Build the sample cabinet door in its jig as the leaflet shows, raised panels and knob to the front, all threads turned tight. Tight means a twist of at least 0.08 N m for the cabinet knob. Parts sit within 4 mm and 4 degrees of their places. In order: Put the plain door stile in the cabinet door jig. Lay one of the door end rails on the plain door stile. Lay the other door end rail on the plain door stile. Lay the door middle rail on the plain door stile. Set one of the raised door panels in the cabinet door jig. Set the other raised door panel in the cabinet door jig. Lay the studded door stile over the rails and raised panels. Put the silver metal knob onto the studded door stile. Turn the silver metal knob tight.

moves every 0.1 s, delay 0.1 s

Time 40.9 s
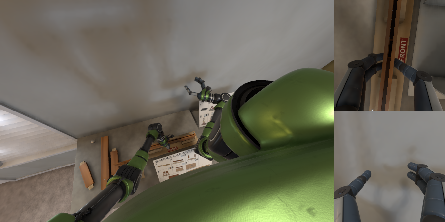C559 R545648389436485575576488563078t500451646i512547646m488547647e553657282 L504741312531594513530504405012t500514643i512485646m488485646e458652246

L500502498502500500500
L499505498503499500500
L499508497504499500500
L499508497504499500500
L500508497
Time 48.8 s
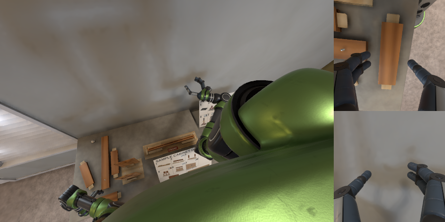C559 R545648389436485575576488563078t500451646i512547646m488547647e553657282 L389747215521598506529500404080t500549646i512452647m488452647e450659212

L499513498
L499519498
L500521498
L500521499
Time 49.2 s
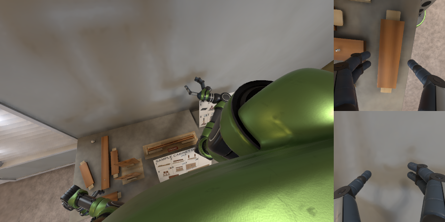C559 R545648389436485575576488563078t500451646i512547646m488547647e553657282 L389753215521597506529500404080t500549646i512452647m488452647e447659212

L500519499t500497500i500504500m500504500
L500517499t500496500i500505500m500505500
L500514499t500496500i500505500
L500509499t500496500i500505500m500505500
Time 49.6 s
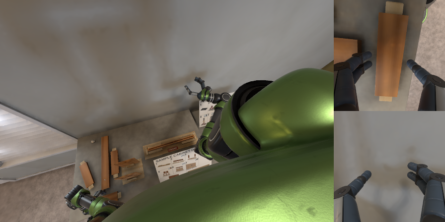C559 R545648389436485575576488563078t500451646i512547646m488547647e553657282 L389759215521598506529500404073t500546646i512456646m488456647e444659213

Lt500495500i500505500m500505500
Li500505500m500505500
Lt500495500i500505500m500505500
Lt500495500i500505500
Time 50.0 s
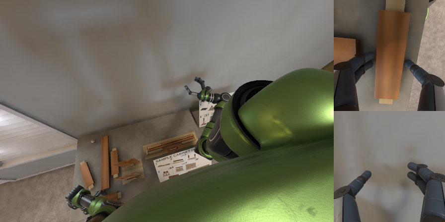C559 R545648389436485575576488563078t500451646i512547646m488547647e553657282 L389760215521598507529501404064t500541646i512462647m488457646e443659213

Lt500495500i500505500m500505500
Lt500495500i500505500
L501501499t500500499i500505500m500505500
Lt500494499
Lt500480495i500514497m500516499
